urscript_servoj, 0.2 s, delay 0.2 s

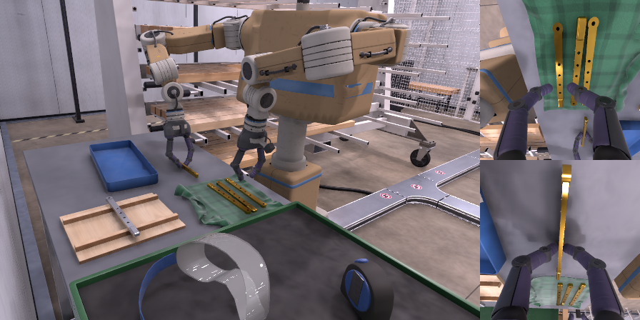R joints 79 44 -105 115 -59 -13 -18, 317 -210 23, 2 24 -97, -99 10 0, 5, tips 0 -10 146, 0 11 147. L joints 89 8 -105 112 -68 -8 4, 278 57 66, -2 -14 -99, 99 -15 0, 23, tips 0 20 146, 0 -20 147. Torso joints 581. Base. Camera 904 653 459, -66 -66 -37, -72 69 5
servoj([1.3822, 0.7652, -1.8294, 2.0053, -1.0228, -0.2249, -0.3181]) # right
rq_move(246) # right
set_thumb([0.000, -0.010, 0.146]) # right
set_index([0.000, 0.011, 0.147]) # right
servoj([1.5473, 0.1322, -1.8306, 1.9499, -1.1914, -0.1370, 0.0622]) # left
rq_move(209) # left
set_thumb([0.000, 0.020, 0.146]) # left
set_index([0.000, -0.020, 0.147]) # left
set_torso([0.581])
set_base([0.000, 0.000, 0.0000])

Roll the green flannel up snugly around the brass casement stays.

servoj([1.3675, 0.7624, -1.8331, 1.9901, -1.0106, -0.2326, -0.3339]) # right
rq_move(232) # right
set_thumb([0.000, -0.014, 0.146]) # right
set_index([0.000, 0.015, 0.147]) # right
servoj([1.5470, 0.1311, -1.8306, 1.9493, -1.1912, -0.1371, 0.0620]) # left
set_index([0.000, -0.019, 0.147]) # left
set_base([0.000, 0.000, 0.0001])
